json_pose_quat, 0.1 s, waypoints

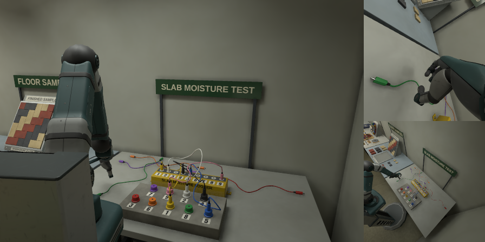R 550 110 77, 16 -21 -96, 86 52 2, 19, tips 17 23 107, 17 70 108, 6 43 74. Base. Camera -420 -315 597, 96 9 -25, 9 -100 0
{"arm": {"position": [0.550, 0.110, 0.077], "rotation": [0.121, 0.488, 0.863, -0.054], "gripper": 0.019, "thumb": [0.017, 0.023, 0.107], "index": [0.017, 0.070, 0.108], "middle": [0.006, 0.043, 0.074]}, "base": [0.000, 0.000, 0.000]}

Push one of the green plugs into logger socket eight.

{"arm": {"position": [0.505, 0.134, 0.059], "rotation": [0.163, 0.400, 0.899, -0.069], "gripper": 0.018, "thumb": [0.017, 0.022, 0.107], "index": [0.017, 0.068, 0.108], "middle": [0.006, 0.043, 0.075]}}
